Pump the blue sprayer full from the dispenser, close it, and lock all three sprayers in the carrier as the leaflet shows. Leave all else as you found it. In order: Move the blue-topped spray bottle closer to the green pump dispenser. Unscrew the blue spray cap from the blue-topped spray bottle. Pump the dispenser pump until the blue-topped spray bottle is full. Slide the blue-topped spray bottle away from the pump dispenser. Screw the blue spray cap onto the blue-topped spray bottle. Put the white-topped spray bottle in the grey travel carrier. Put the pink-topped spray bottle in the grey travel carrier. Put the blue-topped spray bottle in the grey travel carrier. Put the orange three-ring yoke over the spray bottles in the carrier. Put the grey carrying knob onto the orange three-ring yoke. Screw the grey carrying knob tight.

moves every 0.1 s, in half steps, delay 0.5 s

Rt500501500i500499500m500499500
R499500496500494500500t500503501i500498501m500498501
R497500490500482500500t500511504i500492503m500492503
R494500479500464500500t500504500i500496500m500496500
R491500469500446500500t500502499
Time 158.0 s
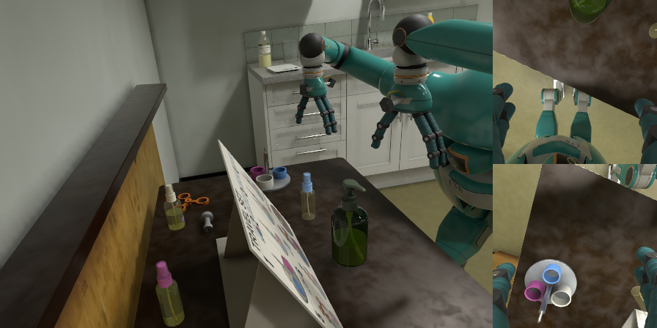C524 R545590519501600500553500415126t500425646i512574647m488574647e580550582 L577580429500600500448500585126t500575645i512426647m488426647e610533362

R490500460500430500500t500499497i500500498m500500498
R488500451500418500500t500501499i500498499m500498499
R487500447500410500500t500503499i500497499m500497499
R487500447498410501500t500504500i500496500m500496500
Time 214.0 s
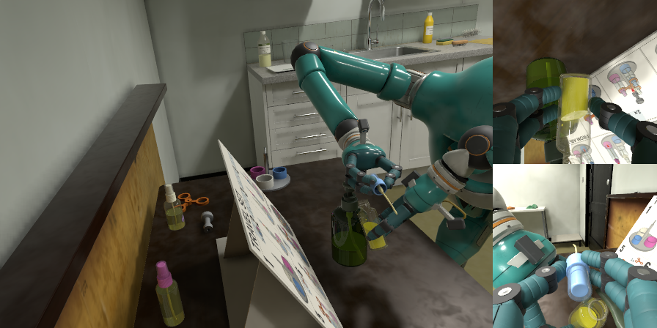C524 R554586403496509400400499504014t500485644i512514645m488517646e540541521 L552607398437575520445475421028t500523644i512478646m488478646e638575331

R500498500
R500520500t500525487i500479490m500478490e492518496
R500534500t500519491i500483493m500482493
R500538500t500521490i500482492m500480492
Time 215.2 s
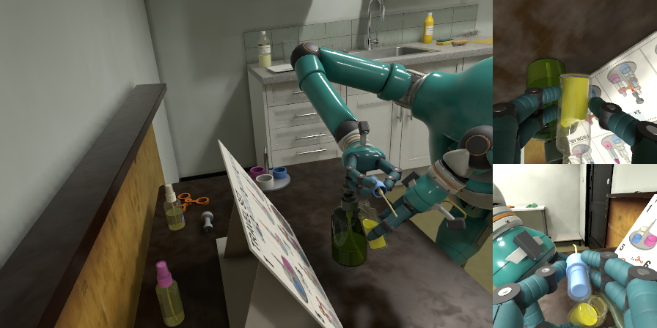C524 R554585403496510401400499504014t500485644i512514645m488517646e540540522 L552607398437575520445475421028t500523644i512478646m488478646e639575331

R500516500t500524487i500479490m500478490
R500492500t500527485i500477489m500476489
R500476500e505494516
R500476500
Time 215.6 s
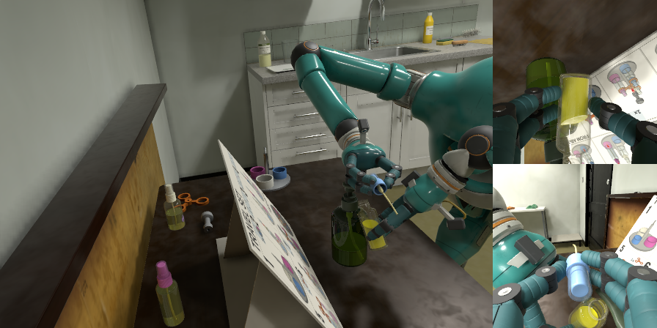C524 R554586403496509400400499504014t500485644i512514645m488517646e540541521 L552607398437575520445475421028t500523644i512478646m488478646e639575331

R501498502
R500520500t500525487i500479490m500478490
R500536500t500519491i500483492m500482493
R500538500t500521490i500482492m500480492
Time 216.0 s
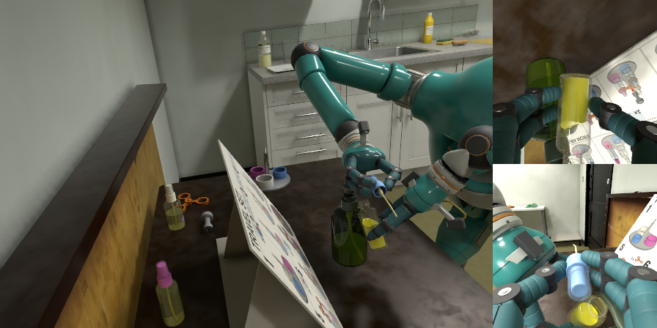C524 R554585403496510401400499504013t500485644i512514645m488517646e540540522 L552607398437575520445475421028t500523644i512478646m488478646e638576331

R500516500t500524487i500479490m500478490
R500492500t500527485i500477489m500476489
R500476500
R500476500
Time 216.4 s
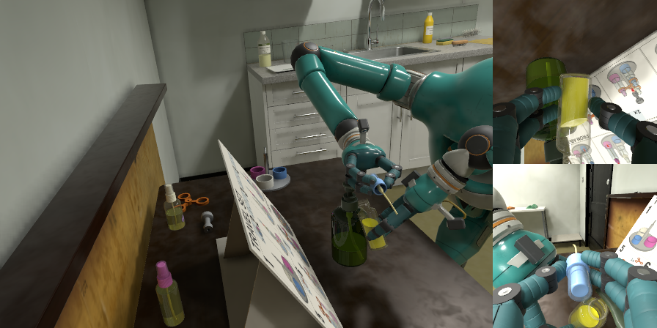C524 R554586403496509400400499504014t500485644i512514645m488517646e540541522 L552607398437575520445475421028t500523644i512478646m488478646e638575331

R500498500
R500520500t500525487i500479490m500478490
R500534500t500519491i500483492m500482493
R500538500t500521490i500482492m500480492
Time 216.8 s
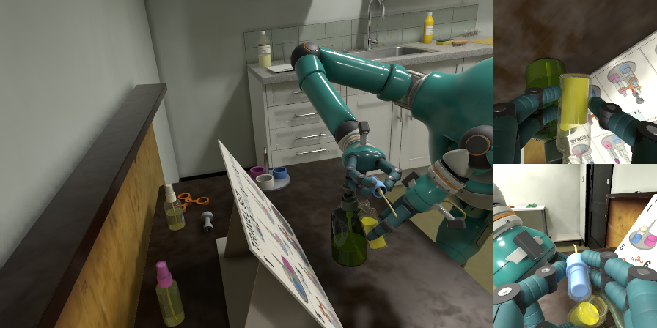C524 R554585403496510401400499504013t500485644i512514645m488517646e541539522 L552607398437575520445475421028t500523644i512478646m488478646e638576331

R500516500t500524487i500479490m500478490
R500492503t500527485i500477488m500476489e501500512
R500478503e503498518
R500476500
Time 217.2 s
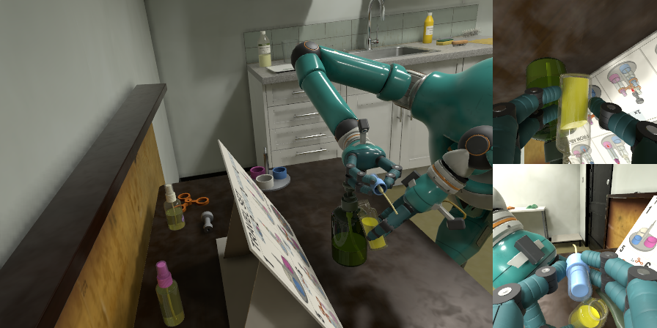C524 R554586403496509400400499504014t500485644i512514645m488517647e540540521 L552607398437575520445475421028t500523644i512478646m488478646e638576331

R500498500i500477489
R500522500t500525487i500479490m500478490
R500536500t500519491i500483492m500482493
R500538500t500521490i500482492m500480492
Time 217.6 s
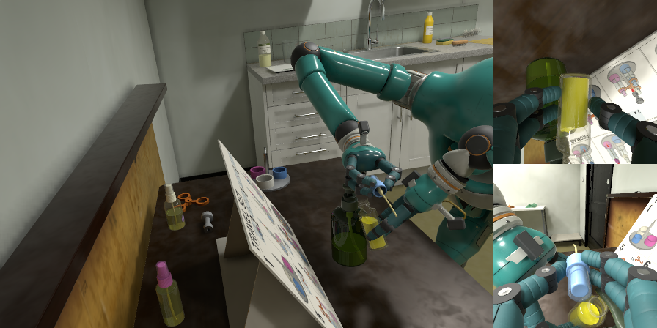C524 R554584403496510401400499503013t500485644i512514645m488517646e540540523 L552607398437575520445475421028t500523644i512478646m488478646e638575331

R500516500t500524487i500479490m500478490
R501492502t500528485i500477489m500476489
R501476502 L499500498
R500476500t500527485
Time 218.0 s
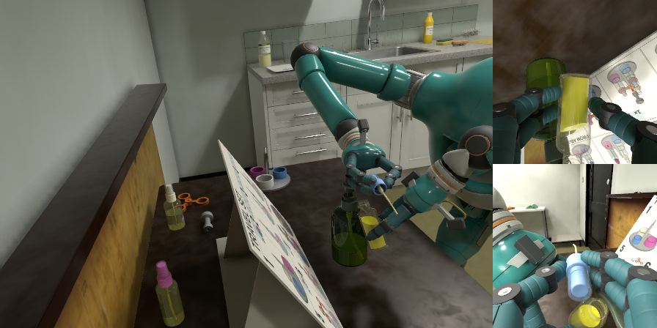C524 R554586403496509400400499504014t500485644i512514645m488517646e540541522 L552607398437575520445475421028t500523644i512478646m488478646e638575331

R500498500
R500520500t500525487i500479490m500478490
R500534500t500519491i500483493m500482493
R500538500t500521490i500482492m500481492
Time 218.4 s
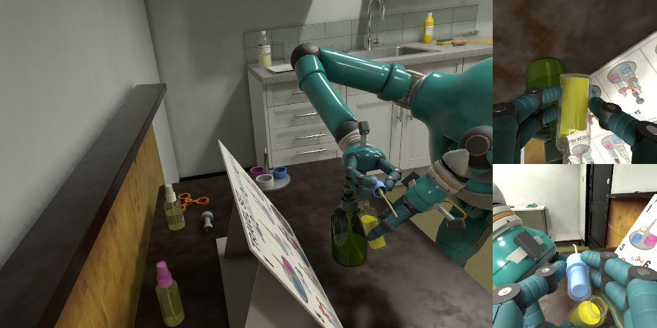C524 R554585403496510401400499504013t500485644i512514645m488517646e540540522 L552607398437575520444475421028t500523644i512478646m488478646e638575331

R498516501t500524487i500479490m500478490
R498492501t500527485i500477489m500476489
R500478500
R500476500e504496515
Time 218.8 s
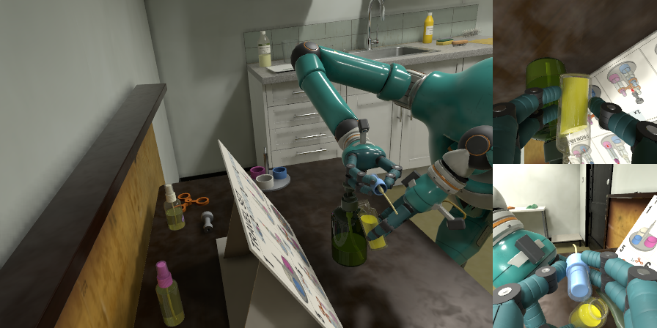C524 R554586403496509400400499504014t500485644i512514645m488517646e540541521 L552607398437575520445475421028t500523644i512478646m488478646e639575331

R500496500
R500520500t500525487i500479490m500478490
R500536500t500519491i500483492m500482493
R501538502t500521489i500482491m500481492
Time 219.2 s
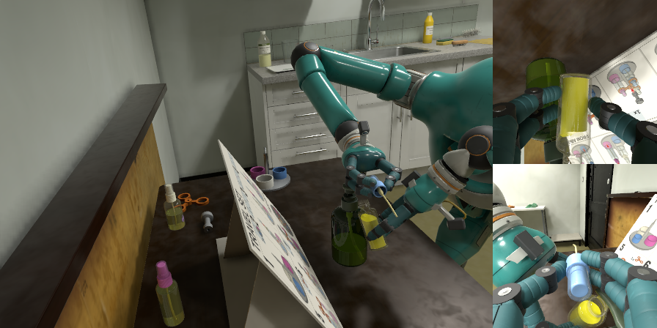C524 R554585403496510401400499504013t500485644i512514645m488517646e541539522 L552607398437575520445475421028t500523644i512478646m488478646e639575331

R501516502t500524487i500479490m500478490
R500492500t500527485i500477489m500475489
R500478500t500528485
R501474502
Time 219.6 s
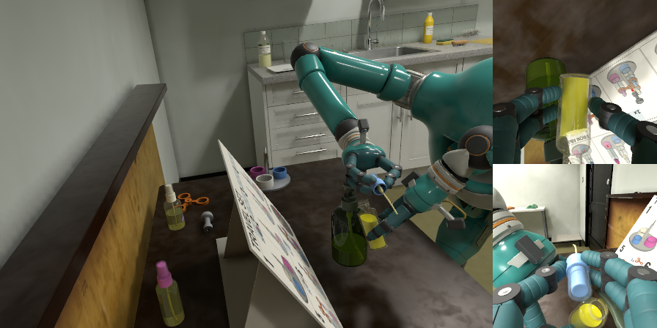C524 R554586403496509400400499504014t500485644i512514645m488517646e540541522 L552607398437575520445475421028t500523644i512478646m488478646e638575331

R501482502
R500490500t500525486i500479489m500477490
Rt500520491i500483493m500482493
Rt500519492i500484493m500483494
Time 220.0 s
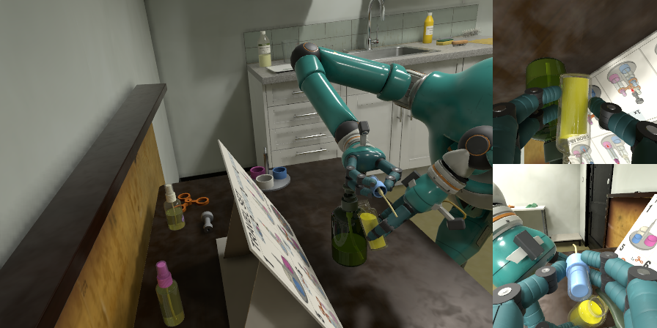C524 R554585403496510401400499504013t500485644i512514645m488517646e540540522 L552607398437575520445475421028t500523644i512478646m488478646e639575331

Rt500519491m500483493
hold
hold
hold
